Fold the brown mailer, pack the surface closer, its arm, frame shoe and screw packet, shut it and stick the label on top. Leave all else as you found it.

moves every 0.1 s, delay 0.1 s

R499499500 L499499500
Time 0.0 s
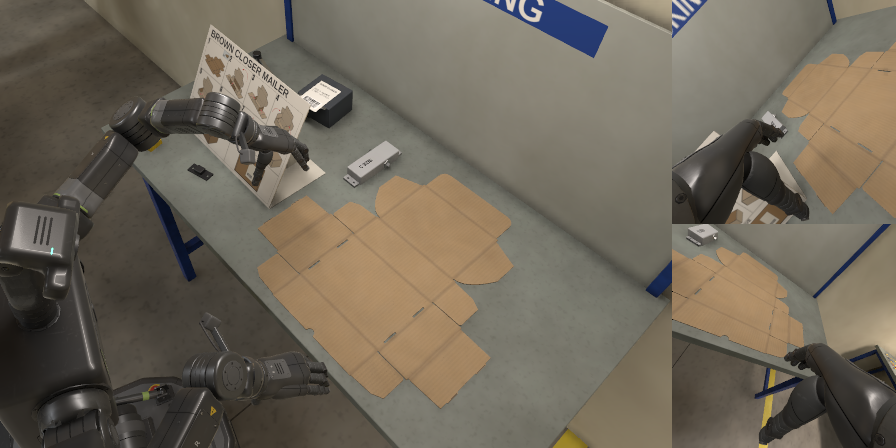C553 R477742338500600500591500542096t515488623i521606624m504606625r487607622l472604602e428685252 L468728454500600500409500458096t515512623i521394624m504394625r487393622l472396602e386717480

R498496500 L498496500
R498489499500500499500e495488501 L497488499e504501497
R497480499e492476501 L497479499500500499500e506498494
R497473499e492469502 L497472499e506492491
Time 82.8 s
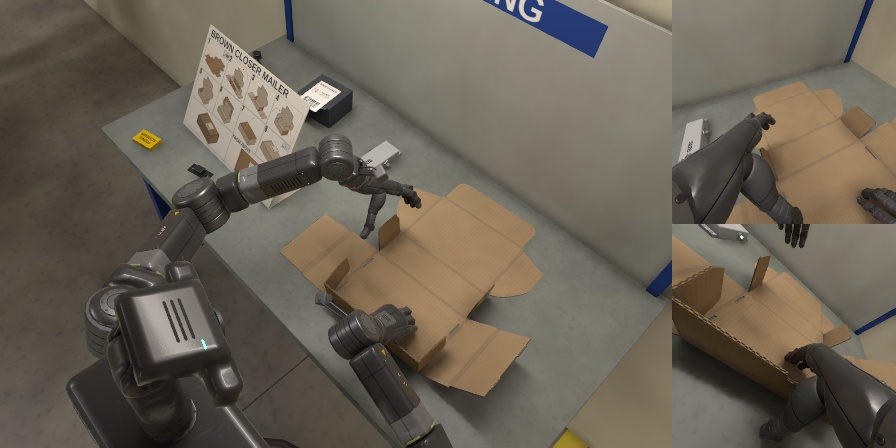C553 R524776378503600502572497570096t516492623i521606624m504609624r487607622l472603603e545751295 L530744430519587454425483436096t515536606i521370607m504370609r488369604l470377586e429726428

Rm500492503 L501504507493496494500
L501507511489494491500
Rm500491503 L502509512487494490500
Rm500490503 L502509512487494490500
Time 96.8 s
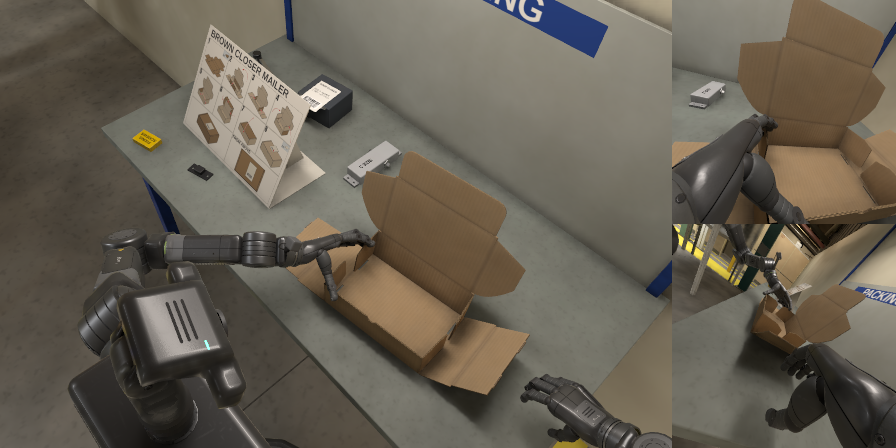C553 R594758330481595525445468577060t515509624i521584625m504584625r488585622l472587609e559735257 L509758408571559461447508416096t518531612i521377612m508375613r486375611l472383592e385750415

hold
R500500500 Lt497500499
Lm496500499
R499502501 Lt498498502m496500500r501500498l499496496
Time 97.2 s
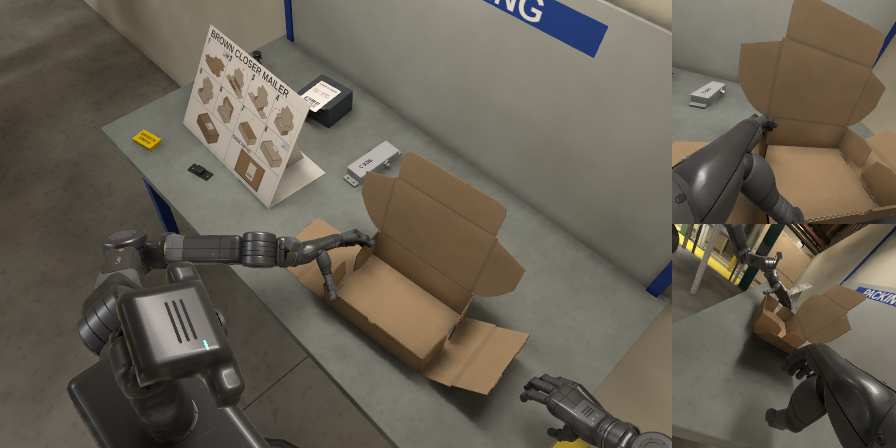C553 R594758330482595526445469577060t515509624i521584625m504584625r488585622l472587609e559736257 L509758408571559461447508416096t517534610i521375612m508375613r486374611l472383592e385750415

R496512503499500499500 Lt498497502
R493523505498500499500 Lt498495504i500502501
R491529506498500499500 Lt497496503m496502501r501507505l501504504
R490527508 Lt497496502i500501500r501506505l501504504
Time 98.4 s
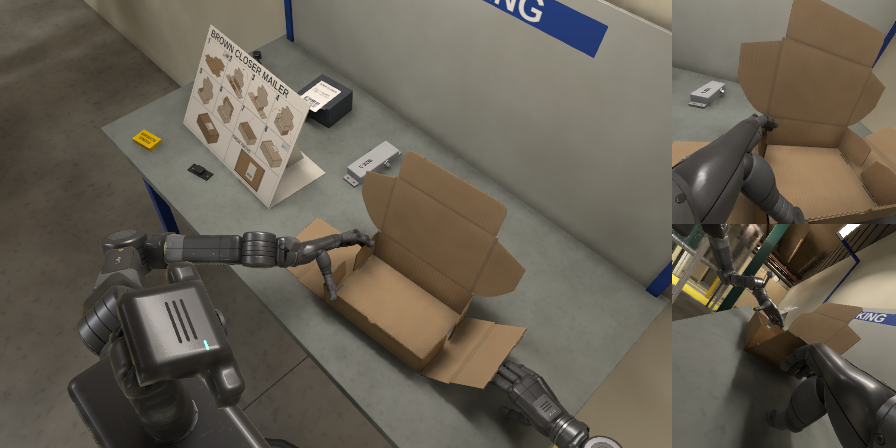C553 R576767345464578551455438564060t515509624i521584625m504584625r488585622l472587609e550752258 L509758408571559460446508416096t518532611i522377612m508375613r486375611l471383593e385750415

R486493513512500508500 Lt497495503i499501501m496501500r502499498l499495495
R483492515512500508500 Lr502505503l500500499
R475488522511500508500 Lt497496502l500501501
R470485526509500507500 Lt497497502i500499500m496501501
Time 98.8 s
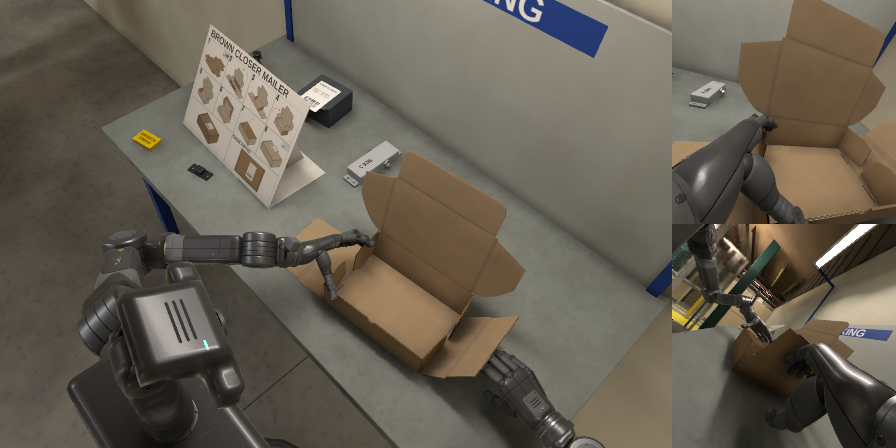C553 R569763351456564563463423552060t515509624i521584625m504584625r488585622l472587609e546759260 L509759408571559460447508416096t518531611i521377613m508375613r486374610l471382592e385750415

R479489518505500504500 Lt497498501
R492495507 Lt497499501i500499499m496500500
hold
hold
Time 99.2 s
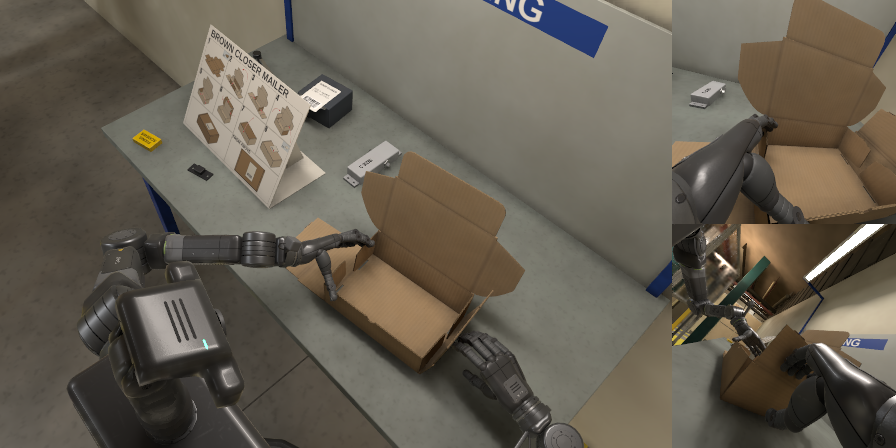C553 R562760357453558567467418547059t515509624i521583625m504584625r488585622l472587609e543762262 L509758408571559461447508416096t518532611i521377612m508375613r486375611l471384593e385751415

Lt497499500
R500500501i501502500 Lt497498501
L501507501t497495503i500502501m496502501
L501509501
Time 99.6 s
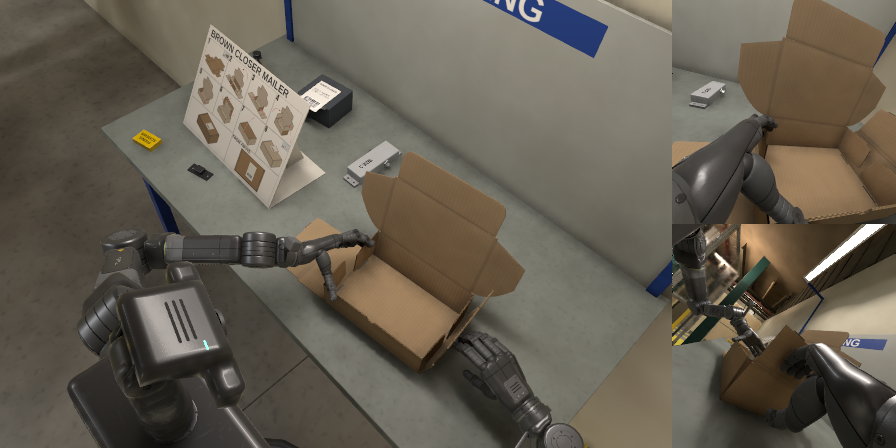C553 R562760357453557567467418547060t515509624i521584625m504584625r488585622l472587609e543762262 L509759408571559461447508416096t518532611i521376612m508375613r486375611l471384593e385751415

Ri500502500 L501511501
R498499503500499500500 L501512502m495501500
R489497512500495500500e503498509
R481494521500492500500e504496518
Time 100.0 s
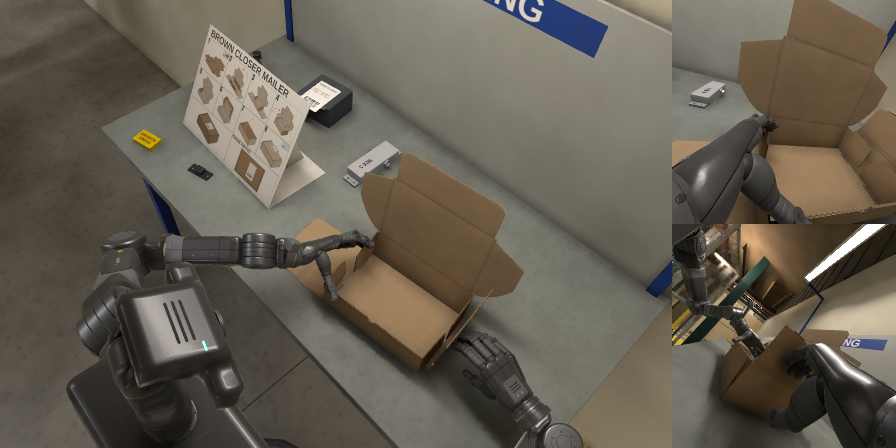C553 R561759358452557567466418547060t515509624i521584625m504584625r488585622l472587609e544761264 L509759408571558461446508416096t521530612i522378613m510376613r487375611l471384593e385751414

R480491524498491498500
R484490520496491497500i500502500
R490494512
R496498506498498499500i500504500
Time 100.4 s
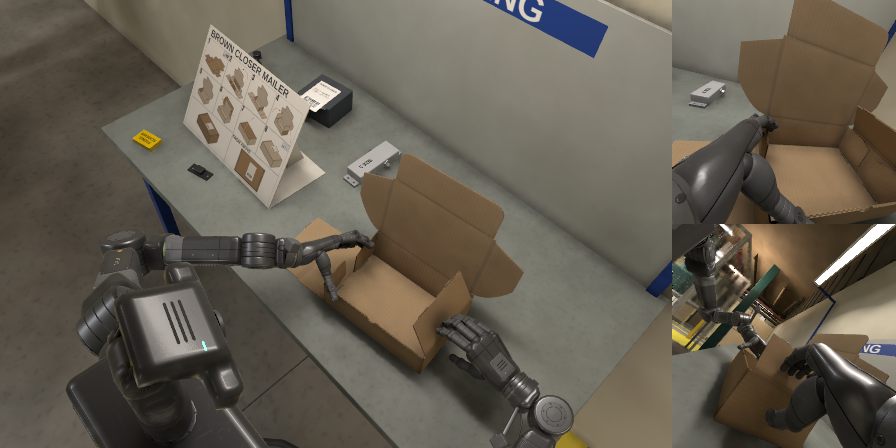C553 R554756366446560559459420544059t515509624i521583625m504584625r488585622l472587609e546758271 L509759408571559461446508416096t521530613i522378613m510377613r487375611l471384593e385751414

hold
Ri501504500
hold
R498500503498499498500 L502512502498500502500
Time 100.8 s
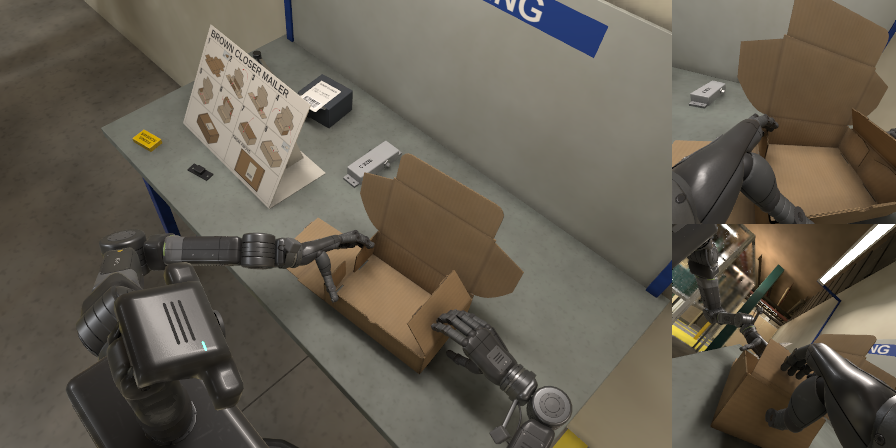C553 R553755366446561558458421544060t515509624i521585625m504584625r488585622l472587609e546758271 L509759408571559461446508416096t521530613i522378613m510377613r487375611l471384593e385751414

R496499506495497495500 L502513501496500503500
R494498509493496493500
R494498510493495493500i500502500 L501513502
R494500509492496492500i499500500 L501513502497499502500
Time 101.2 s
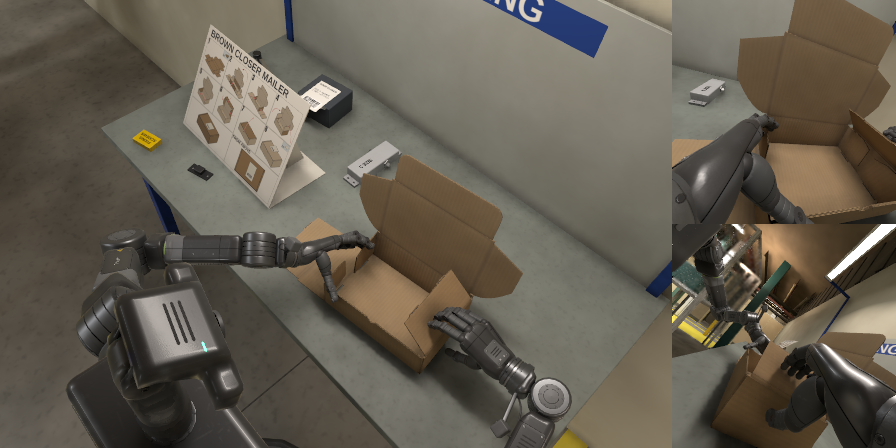C553 R552755368448568551451427547060t515509624i522587625m504582625r488585622l472587609e549755274 L509760408570559460446507416096t521530613i523378613m511377613r487375611l471384593e385750415

R495504508492497491500i499498500m500503501
R495506508491497491500 L502512501497500502500
R495507508491497491500i500498500m500504501
R496507507492498491500 L502512502
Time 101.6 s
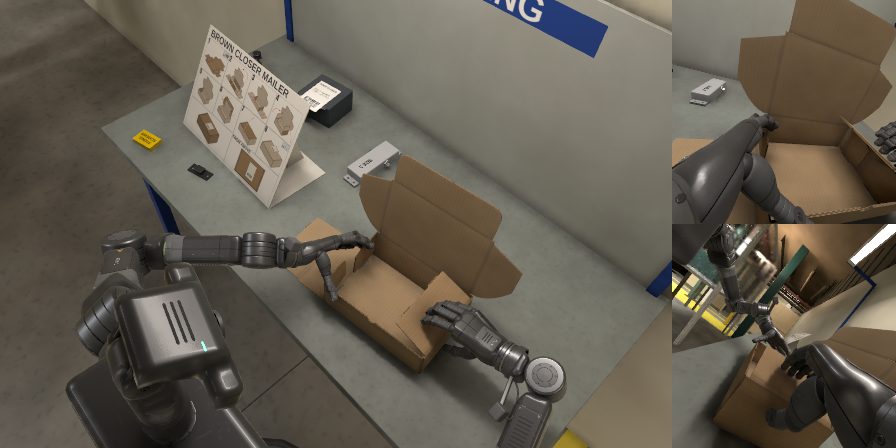C553 R550756370454579541441439552060t515509624i521585625m504584625r488585622l472587609e551750278 L509760408570559460446506416096t521530613i523378613m511377613r487375611l471384593e385750415

R497509505492498491500
R499510504492498490500
R499510505492497490500
R500510504492498491500m501499500
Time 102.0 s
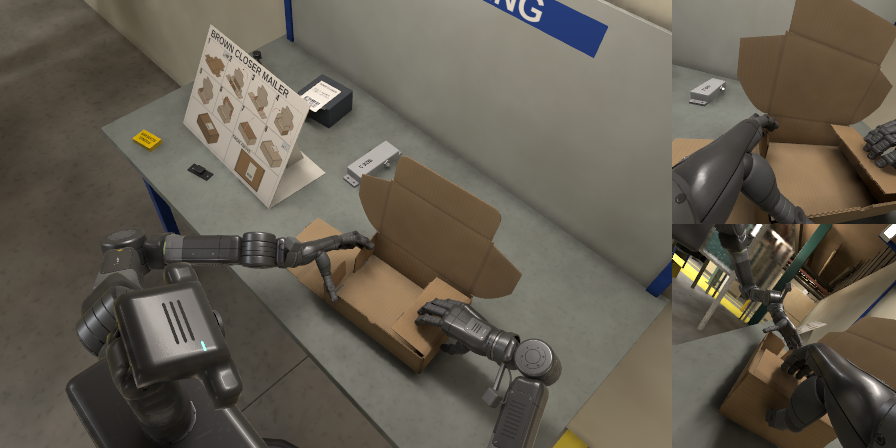C553 R549760371464588530432453556061t515509624i521585625m504586625r488585622l472587609e553747281 L509760408570559460446506416096t521530613i523378613m511377613r487375611l471384593e385750415

R501510503492498490500
R502510502492498490500m500498500
R503509501492497490500m500498500
R503508501494498493500
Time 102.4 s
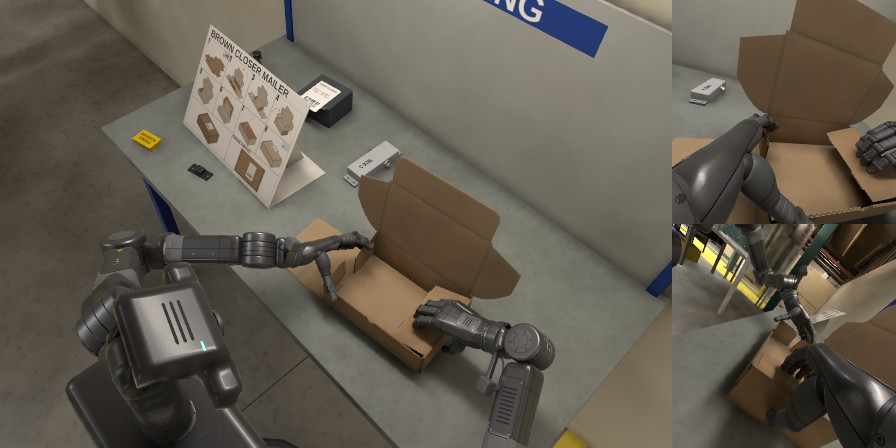C553 R549763371476595519424469558061t515509624i521585625m504586625r488585622l472587609e554744283 L509760408570559460446506416096t521530613i523379613m511378613r486376611l471384593e385750415

hold
R501503501499500499500i501499500m500499500
hold
Rm500499500
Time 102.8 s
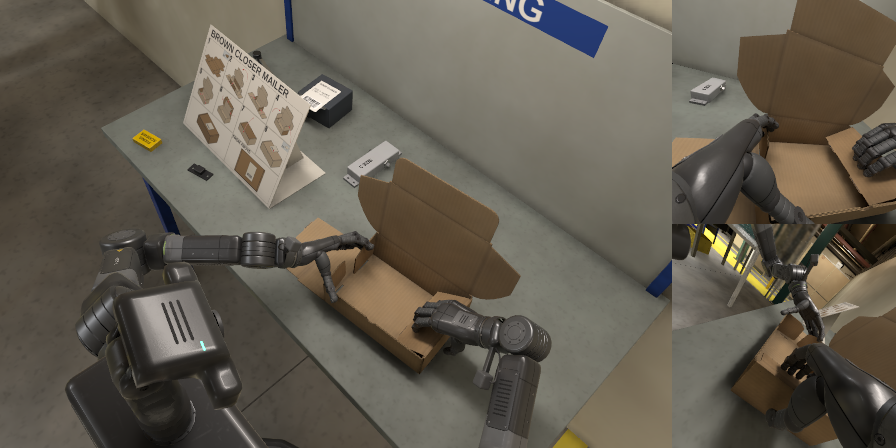C553 R549765371481597515422475558061t515509624i521585625m504585625r488585622l472587609e555743284 L509760408570559459446506416096t521530613i523379613m511378613r486376611l471384593e385750415

Ri500498501
R502502501499500500500
R503505502498499498500m499499500
R504509502496499495500
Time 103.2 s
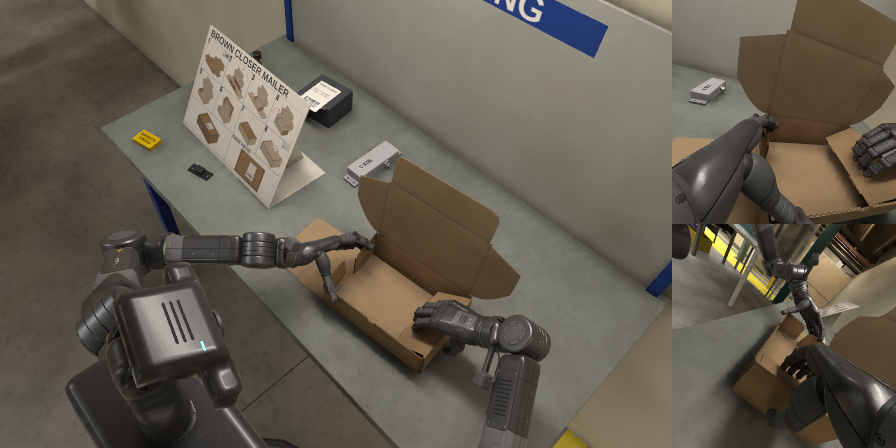C553 R549765371481597514422476558060t515509624i521585626m504584625r488585622l472587609e555743285 L509760408570559459446506416096t521530613i523379613m511378613r486375611l471384593e385750415

R504511502496499494500
R504511502496498494500i500498500e502494503
R504512501495498493500
R504512501494498492500
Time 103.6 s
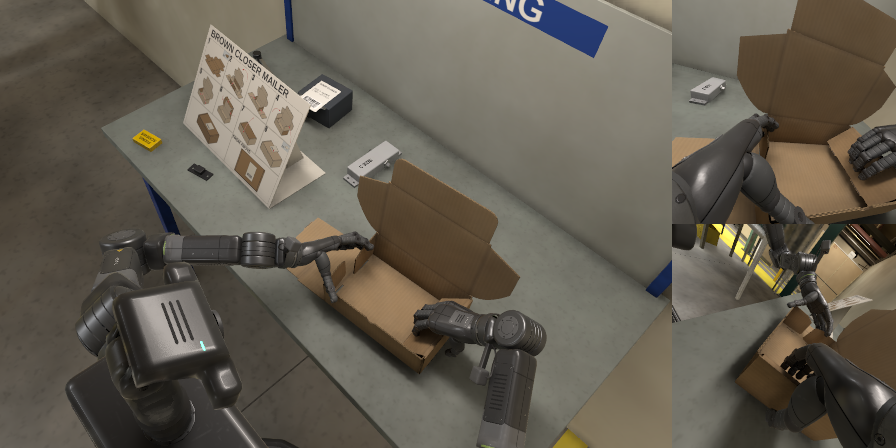C553 R550769371489599508419486557060t515509624i521585626m503584625r488585622l472587609e555740286 L509760408570559459446506416096t521530613i523379613m511378614r486376611l471384593e385750415

R503513501494498492500i499498499
R503512501495498493500m501500500
R503508500497499496500
Ri500498500
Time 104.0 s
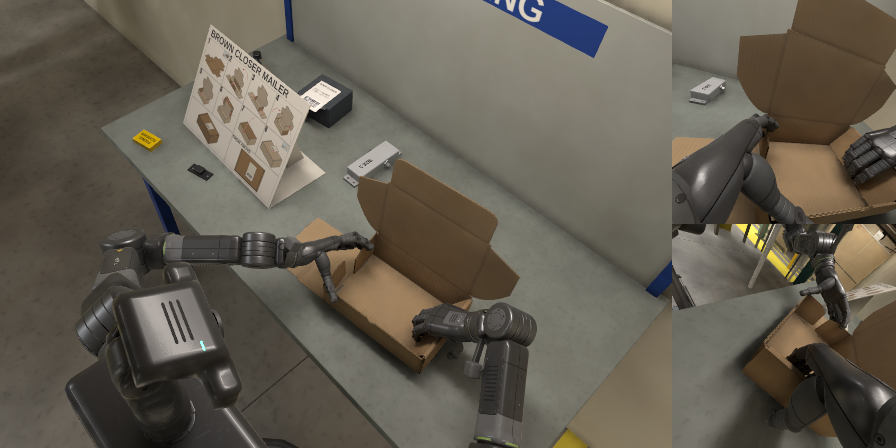C553 R551773371499600501417499555060t515509624i521584625m504584625r488585622l472587609e555739288 L509760408570559459446506416096t521530613i523379613m511378614r486376611l471384593e385750415

R502501501
hold
Rt500502500i501500500m500499500l500499500
Rt502517500m499488500r500486500l499489502
Rt502524501m499490502r497489501l498483502
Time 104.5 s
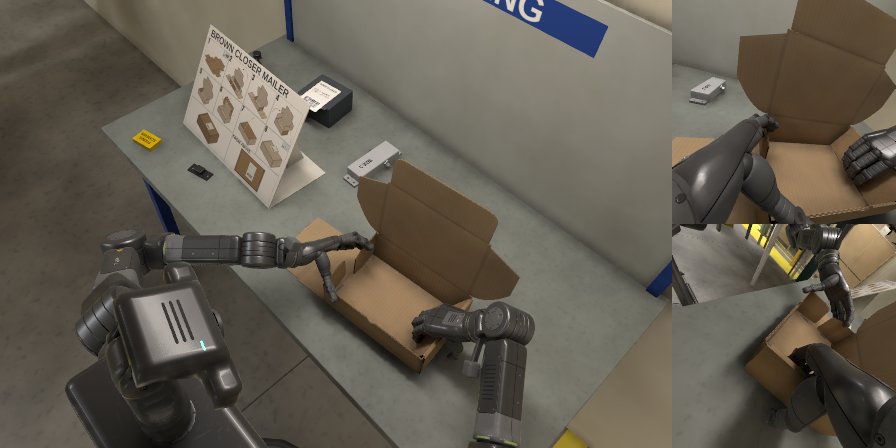C553 R552774371500600500417499556056t516513625i521585625m504582626r488582622l472584610e555739288 L509760408570559459446506416096t521530613i523379613m511378614r486376611l471384593e385750415

Rt502524500i500488501m498491502r498487500l499483501
Rt502521499i502492502m498491502r499488499l500484499 Lt494495502i498501501m493500501r501506503
Rt502514498i502492502m499489501r501487499l502485498
Rt502523493i501491501m500487498r502487498l503486497 Lt494495502m493501501l500501501
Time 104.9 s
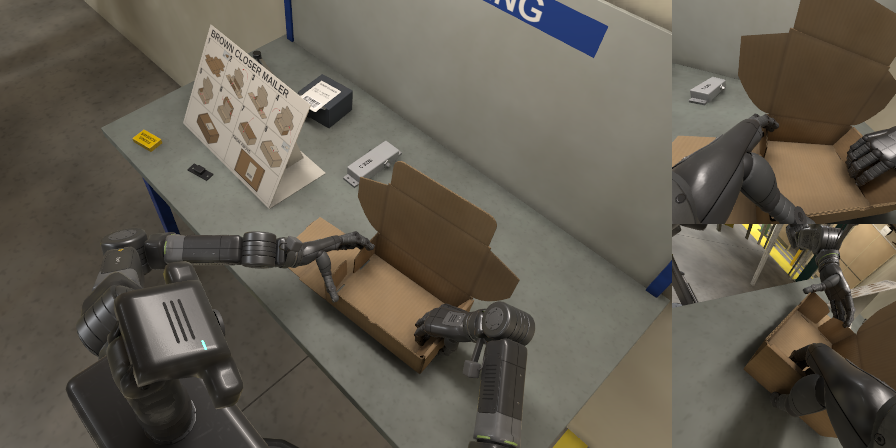C553 R552774371500600500417499555027t518533626i523577627m502573629r485568622l471562610e555739288 L509760408570559459446505416096t521527614i522379614m511378614r486376611l471384593e386750415

Rt502528490i499488499m501488497r502487497l505488496
Rt502532488i499487498r502488496l506487495
Rt501533488i499488498m501492498l506487495
Rt500533487m500496499r501492498l506487494
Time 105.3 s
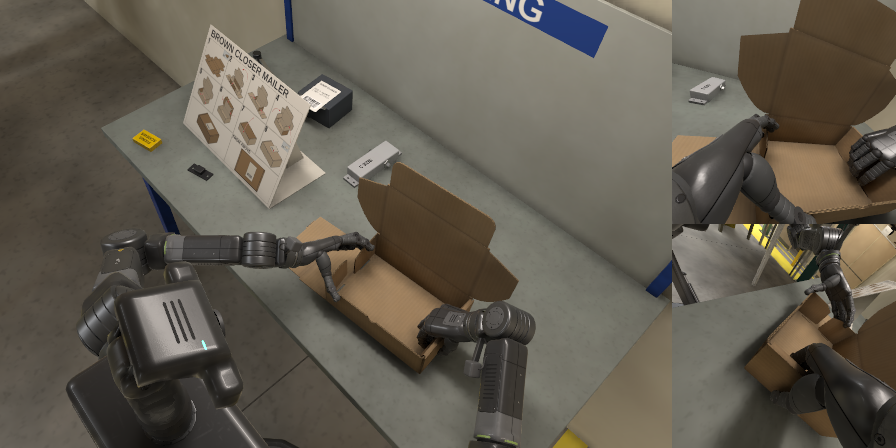C553 R552774371500600500416500555014t518536626i523567626m502564627r487560621l473555608e555739288 L509760408570559459446506416096t521525615i522380614m510379614r486376612l471385594e386750415

Rt499533486r501494498l506487494 Lt494496502i499502502m494502502r502507504l500502501
Rt494503497r501496499l500500499
Rt493504496r501494498
R499499503501501500500t492504495r501493497
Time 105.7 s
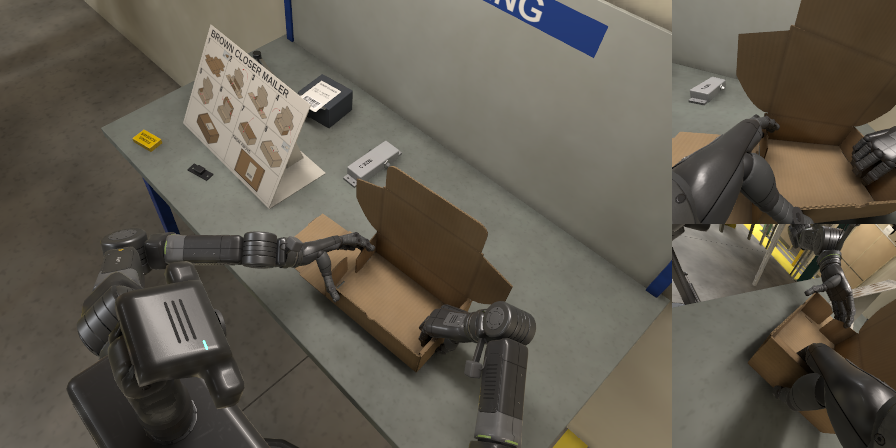C553 R552774371500600499416500555007t516540624i522562626m502563627r488555620l474553607e555739288 L509760408570559459446506416096t518526615i522381616m510379615r485377612l471387596e386750415

Rt495507495m501498500r500496499l499502501 Lm496502501l501500501
R500498502499501502500t500497501i499499500m502492499r500504502l498506503 Lt497497501i499500499m495501500r502506503l500499499
R500498502495501504500t501496502m502492499 Lt497502499i499496497m495498499r502501500l500495496
R499498503493501505500m501492499 Lt496507495i499493495m495495497r502497497l499492492
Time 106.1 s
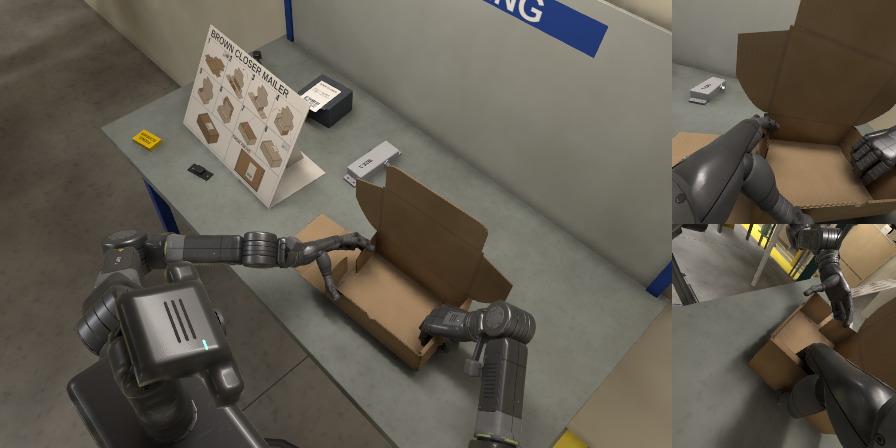C553 R552774371497600497417499556009t515536624i521561626m504558627r488557621l472558609e555739290 L509761408570559459446506416096t519526615i522381615m511378615r485377612l472386594e386750415

R500499502492502505500t501502499i500497499m500498498r500501500l501500500 Li499493495m495495497l499492492
R500499501492502505500t501509497i500496498l500499500 L501502501t496504496m494496497r503497496
R500499501492502506500t501514495i500494498m500499498r500499500 L501492501t495500498m493497498
R499499502492501506500l500499500 L502481501m492499499r503500498
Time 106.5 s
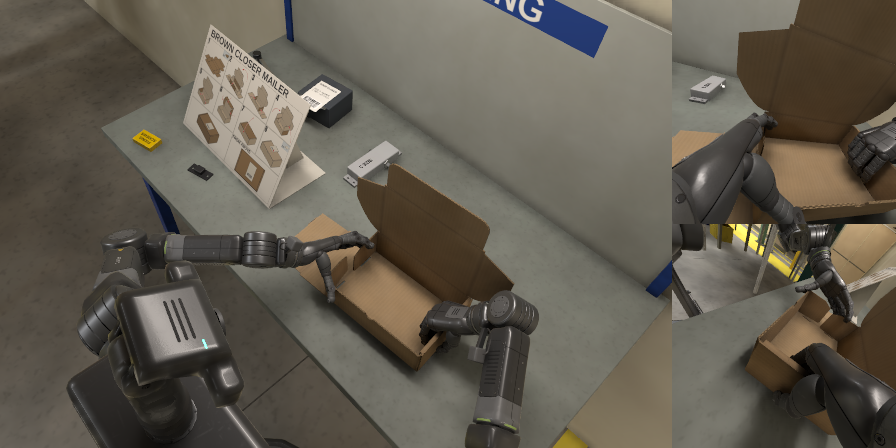C553 R551774372489598486418499558006t515537624i521559625m504556625r488558621l472558609e554737296 L509760408569560459446504416096t515534608i521374610m508372611r486371607l471379589e386750415

R499499501492501505500 L501473500m493500500r504501499
R499498500494501504500t501510497i499495499r500499500l500499500 L500469499t500499501m494500500r503501500e506486511
R499498499497501502500 L499468499t501499502m500501501r500501501
L501474497504503502500m502501501
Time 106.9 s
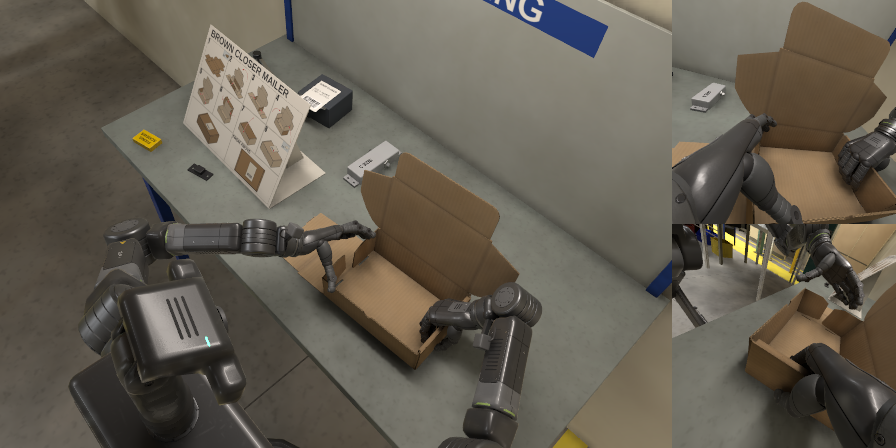C553 R551773372483596478419499559005t515538624i521559625m504557625r488557621l472557609e553735301 L509748409569559458446503416096t514533609i521374610m501372611r488372606l471379588e388745419

L503483493509507504500r499500501
L505491491513510505500
L505494490514511505500m501500500
L505494490514511506500
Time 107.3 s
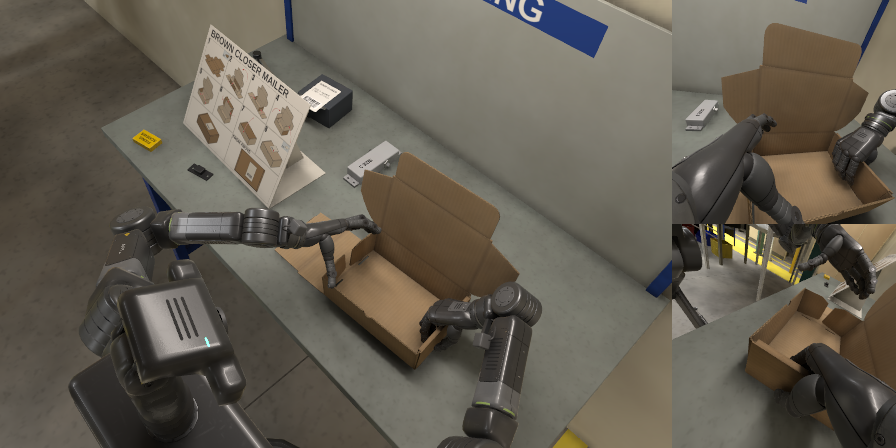C553 R551773372483596478419500559005t515538624i521559625m504557625r488557621l472557609e553735301 L511744406560570461436512424096t514532610i521374610m504373611r487372607l471379588e393741423

L505493489514511506500
L505493489514511506500
L504493489514511506500
L504493489514511506500
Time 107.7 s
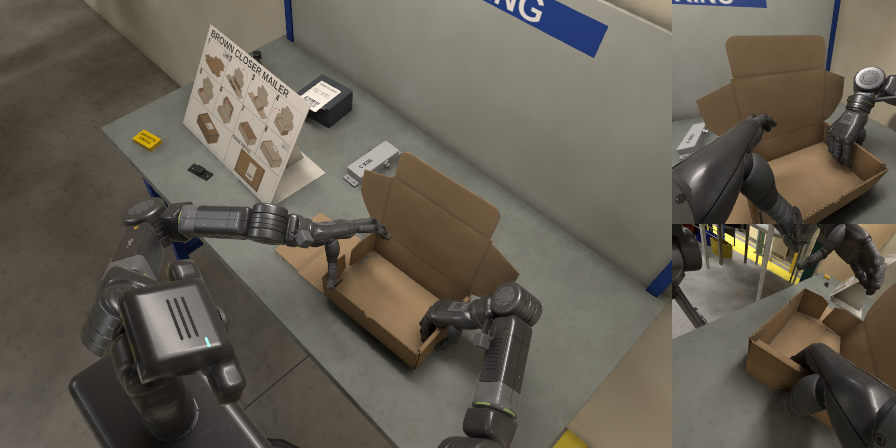C553 R551773372483596478419500559005t515538624i521559625m504557625r488557621l472557609e553735301 L512742402548582468424520439096t515532610i521374610m504373611r487372607l471379588e400737426

L505493489514511506500
Rt500509497m500498500r500499500l501499500 L505493489514511506500
L505493489514511505500
L504493489514511505500
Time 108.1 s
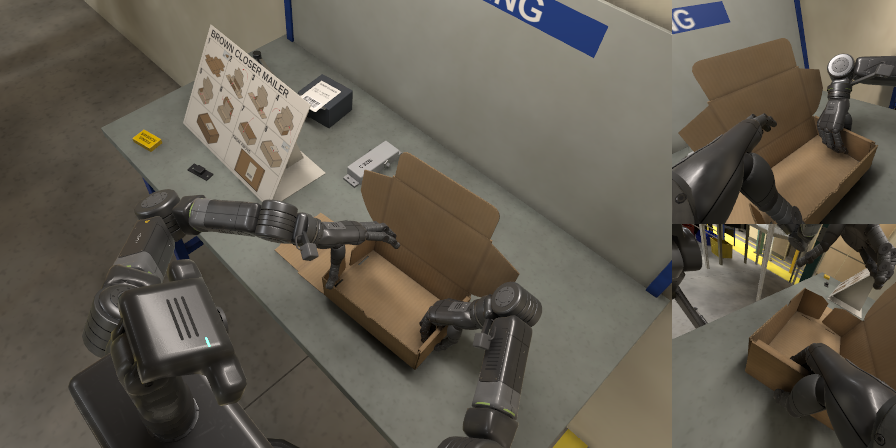C553 R551773372483596478419500559005t514538624i521559625m504557626r488556621l473556609e553735301 L514740398536591478413524456096t515532610i521374610m504373611r487372607l471379588e408734428

Rt500510497i500494498m501497499 L504493489514511506500
L505493489514511506500
L505494488514511506500
L506496484513512504500
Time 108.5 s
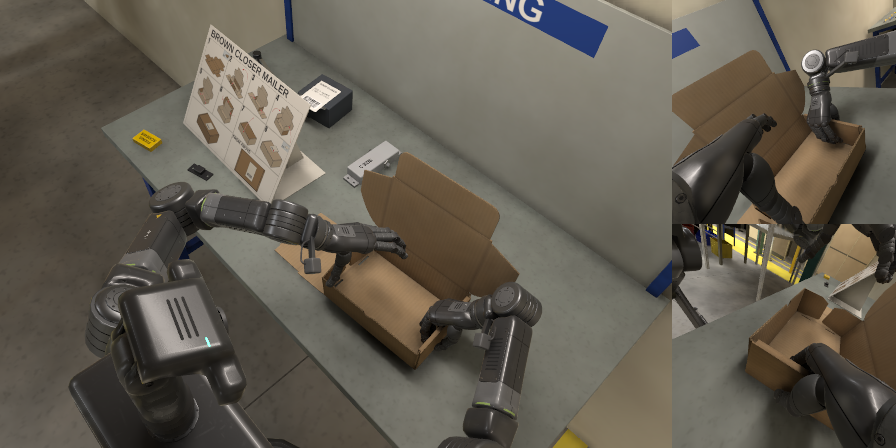C553 R551773372483596478419500559005t514538624i521559625m504557626r488556622l473556609e553735301 L515738395526596492406524475096t515532610i521374610m504373611r487372607l471379588e417729429

L508499477512513502500
L512505468509515499500
L515510459505516496500e521509494
L517515454501516493500e519516491
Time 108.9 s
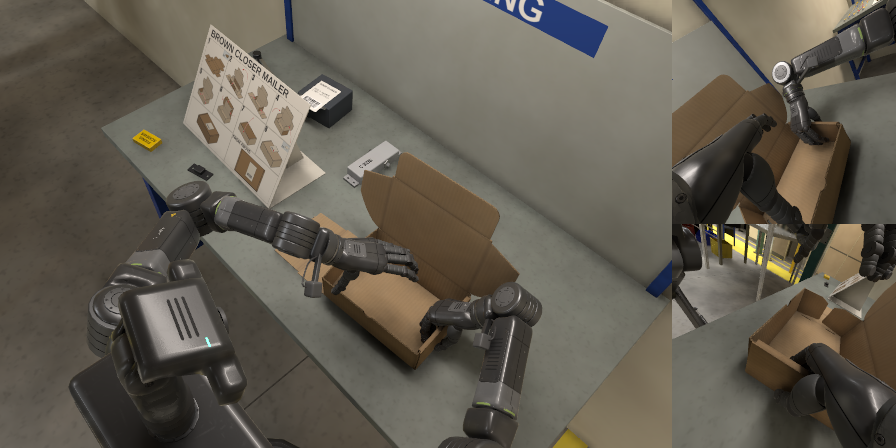C553 R551773372483596478419500559005t514538624i521559625m504557626r488556622l473556609e553735301 L520740383526597500403526499096t515533610i521374610m504373611r487372607l471379588e426730427

L518516452499516492500e518520488
L517516453499515492500e518522486
L517516453499515492500e519522485
L513513464499512493500e514517488
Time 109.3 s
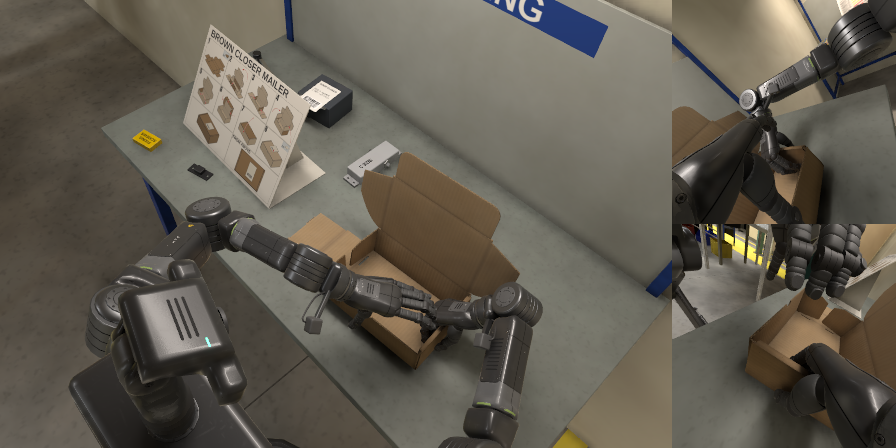C553 R551773372483596478419499559005t514538624i521559625m504557626r488556622l473556609e553735301 L528747363535593492409536519096t515533610i521374610m504373611r487372607l471379588e434738422

L506505482
hold
R499499499
hold
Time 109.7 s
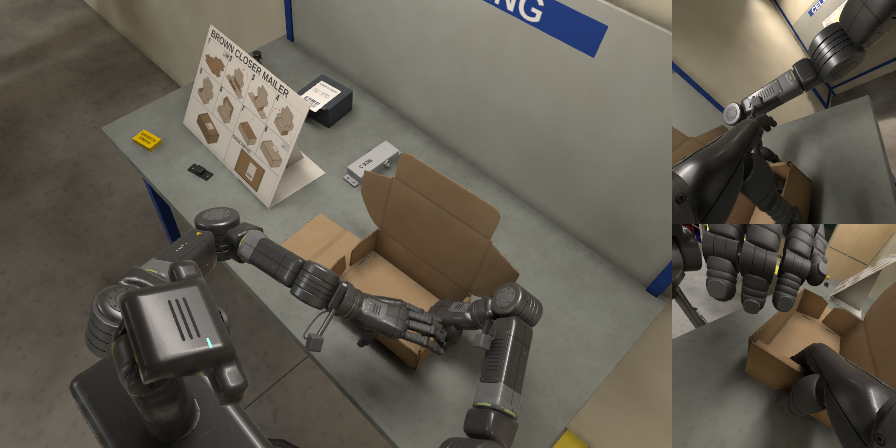C553 R551773372483596478419499559005t514538624i521559625m504557626r488556622l473556609e553735300 L530748359538592490411539524096t515533610i521374610m504373611r487372607l471379588e436740421

hold
hold
L498499499
R498498498 L497498499
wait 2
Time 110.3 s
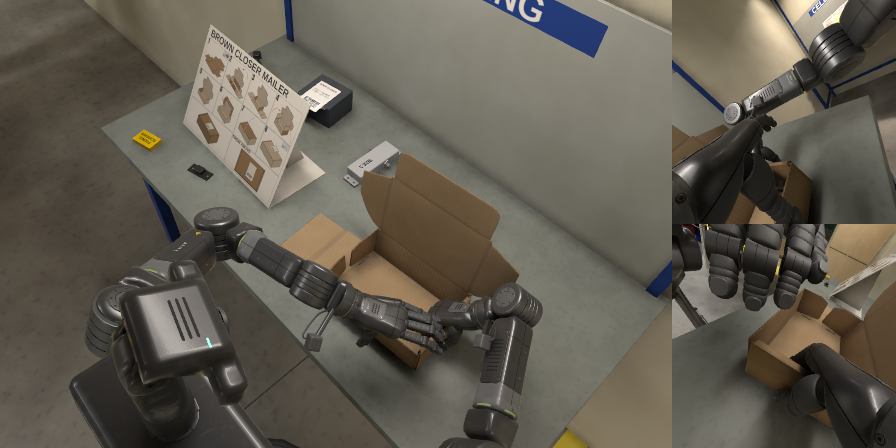C553 R551773372483596478419499559005t514538624i521559625m504557626r488556622l473556609e553735300 L529748359538592489411539524096t515533610i521374610m504373611r487372607l471379588e435740421

Rt500511496m499498500r500499500l500499500
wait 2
L499499499t507496503i500498499
Lt536474509i502494496m500494500r500499500l499499498
Lt561442501i504488492m500486498r499497499l497498498
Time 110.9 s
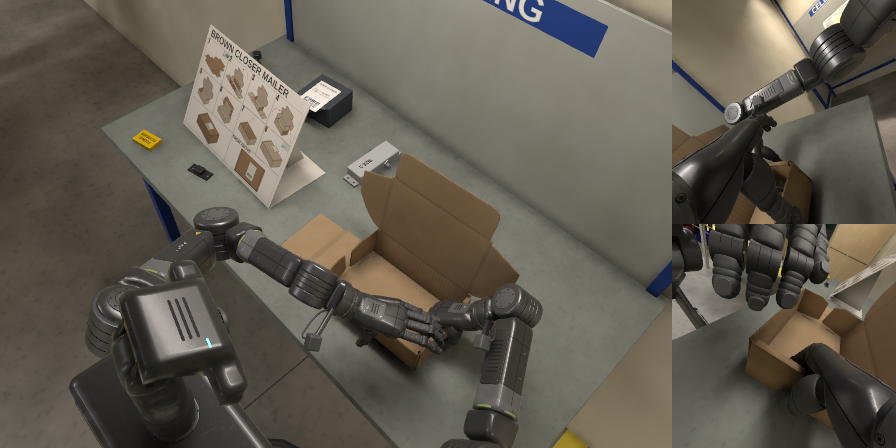C553 R551773371483596478419499559005t514538624i521559625m503557627r488556622l473555609e553735300 L529748359538592489411539524096t519531612i521373610m504373611r487372607l471379588e435740421

Lt560413482i505486489m500481495r497489495l494500500
Lt525401462i504489491m500481491r496488494l491498497
Lt484415461r496488492l492499498
Lt473450476i501498498
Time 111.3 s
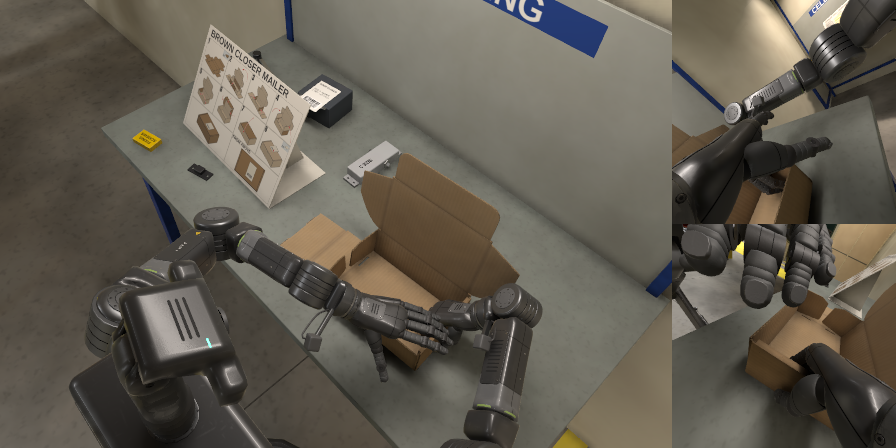C553 R551773371483596478419499559005t514538624i521559625m503557627r488556622l473555609e553735300 L529748359538592489411539524063t585432591i526357598m504350604r484360602l463378587e435740421

Lt478479492r499496497
Lt487493500
L496513499t494497500
L492534499501502500500
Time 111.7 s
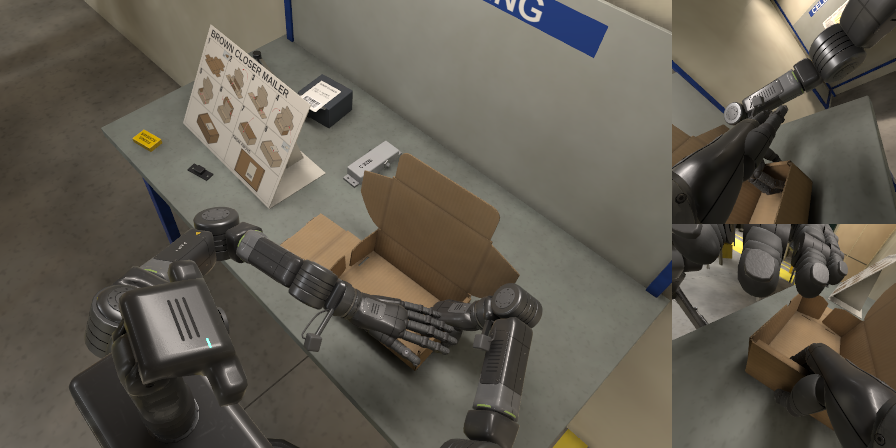C553 R551773371483596478419499559005t514538624i521559625m503557627r488556622l473555609e553735300 L529748359538592489411540524030t558397575i527357597m504347602r482355597l460377586e435741420

L490549499r500500499
L492553499500501500500t501500500
L495545499t501500500r500500499
R500499499 L498531499
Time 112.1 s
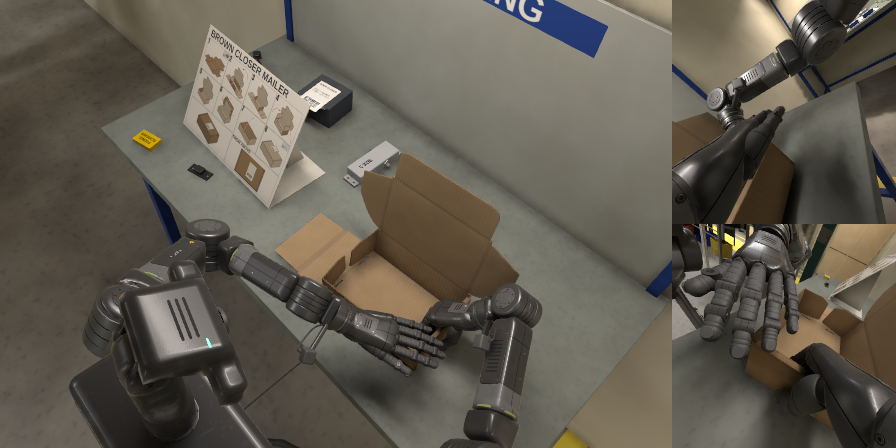C553 R551773371483596478419499559005t514538624i521559625m503557627r488556622l473555609e553735300 L526768358537592489412539526030t557397574i527357597m504347602r482355597l460377586e425751417

L499520499t498499500r500500501
L499518499r500501502
L499521500t499500500r500502503l500499499
L498525500r500504506
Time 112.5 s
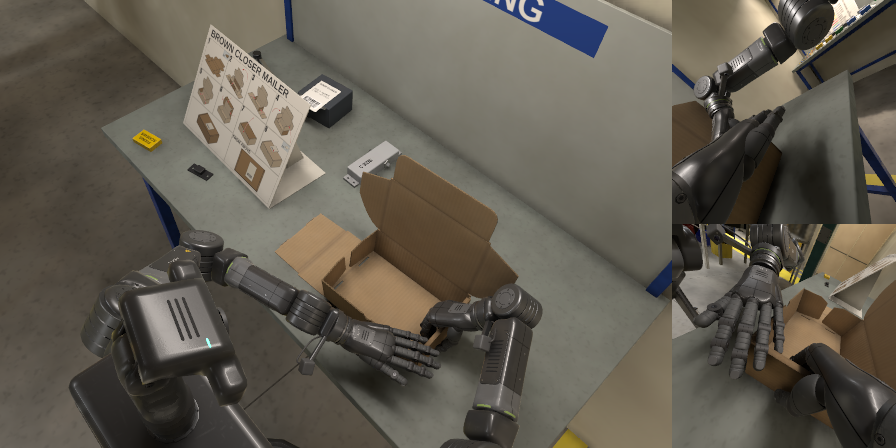C553 R551774371483596478419500559005t514538624i521559625m503558627r488556622l473555609e553735300 L526775358540591489413542526029t556396574i527357597m504347602r482349590l459375583e422755415

L498524500m500500501r500505508
L498521500499500506500r500508512
Lr500511516l501503504
Lm499502502r501512517l502503504
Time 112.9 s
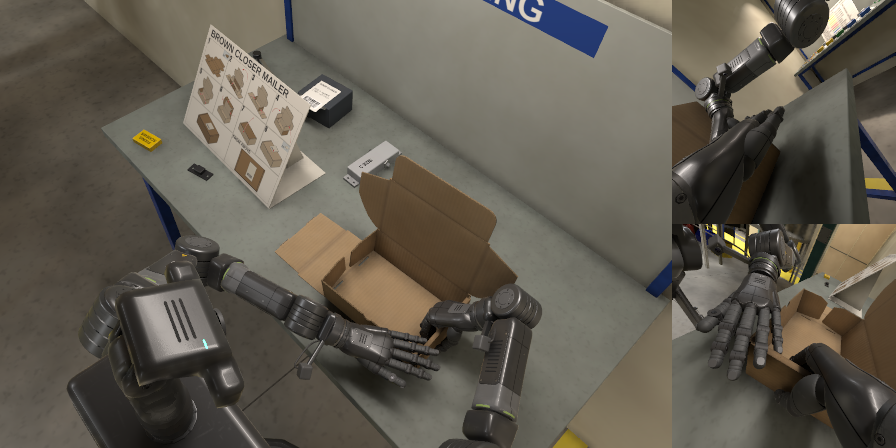C553 R551773371484596478419500559005t513538624i521559625m503558627r488556622l473555609e553735300 L527777358544589490415545527030t555396574i527357597m505345600r481345583l458374581e421756414

Lm499502502r502514519l502504504
Lr502515520
Lm498501501r502517521l503505505
Rt501510497r500499499l500499500 Lr502518522l503506507
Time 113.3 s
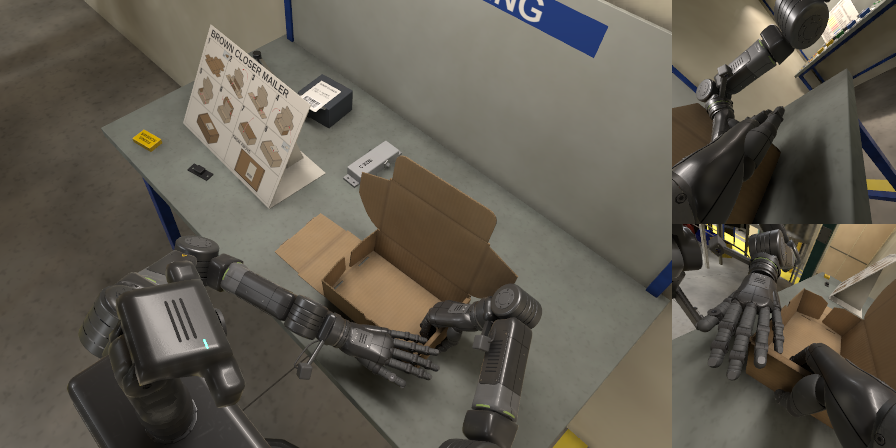C553 R551774371483596478419500559005t513538624i521559625m503558627r488556622l473555609e553735300 L527777358545589490416546527029t556396574i527357597m505347602r481346585l459375581e421757414

Rt501504499i500497499m500499500r500499500 Lr503519522l504507508
Rt500499500i500501500m500501500r500501500l500501500 Lm499500500r503521523l504507508
Rl500502500 Lr503522524
Rt500499500i500502500m500502500r500502500l500503500
